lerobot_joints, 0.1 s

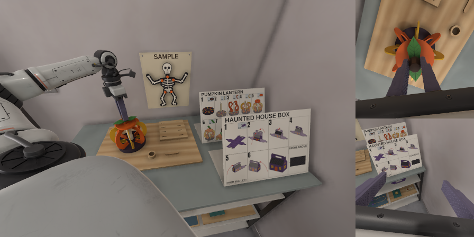R joints 79 105 -16 112 -47 88 7, 311 -354 512, 69 46 -57, 48 -87 -12, 128. L joints 70 110 -63 99 -82 98 -11, 262 604 200, 0 0 -100, -4 -100 0, 25. Torso joints 402. Base. Head 47 36. Camera 129 64 537, 55 60 -58, 74 -68 0
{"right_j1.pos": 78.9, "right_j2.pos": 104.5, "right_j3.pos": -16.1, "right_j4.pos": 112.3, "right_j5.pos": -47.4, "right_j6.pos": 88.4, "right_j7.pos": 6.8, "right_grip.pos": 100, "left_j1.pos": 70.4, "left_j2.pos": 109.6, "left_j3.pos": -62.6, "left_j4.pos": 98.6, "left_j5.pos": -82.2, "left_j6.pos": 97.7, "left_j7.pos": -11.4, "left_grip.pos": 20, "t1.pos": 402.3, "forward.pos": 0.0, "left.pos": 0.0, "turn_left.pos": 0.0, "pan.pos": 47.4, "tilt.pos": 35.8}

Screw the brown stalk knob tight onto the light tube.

{"right_j1.pos": 78.7, "right_j2.pos": 104.4, "right_j3.pos": -15.7, "right_j4.pos": 112.3, "right_j5.pos": -47.5, "right_j6.pos": 88.5, "right_j7.pos": 7.0, "right_grip.pos": 100, "left_j1.pos": 70.9, "left_j2.pos": 109.7, "left_j3.pos": -63.3, "left_j4.pos": 98.6, "left_j5.pos": -82.3, "left_j6.pos": 97.5, "left_j7.pos": -40.1, "left_grip.pos": 0, "t1.pos": 402.2, "forward.pos": -0.2, "left.pos": 0.0, "turn_left.pos": 0.0, "pan.pos": 47.4, "tilt.pos": 35.8}
